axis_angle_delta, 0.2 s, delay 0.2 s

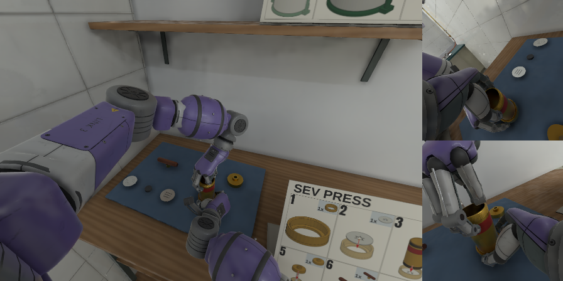R 429 261 28, 35 68 -65, 88 -47 -1, 39, tips 14 9 124, 14 82 125, 6 45 63, -10 44 56. L 433 272 108, 0 0 -100, 97 -24 0, 47, tips 15 -15 124, 24 -77 125, 6 -78 126, -10 -43 56. Base. Camera 109 47 572, 68 43 -59, 54 -84 0

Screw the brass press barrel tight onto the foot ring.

right position: 0.0 0.0 -0.1; rotation: -0.23 0.23 0.94 0.1; gripper: 2.4; thumb: 0.0 2.4 -0.3; index: 0.2 -2.4 -0.4; middle: 0.0 0.0 0.0; ring: 0.0 0.0 0.0
left position: 0.0 -0.1 0.0; rotation: 0.02 0.02 1.00 5.3; gripper: 5.0; thumb: 0.0 0.1 0.0; index: 0.0 -0.2 0.0; middle: 0.0 -0.2 0.0; ring: 0.0 0.0 0.0
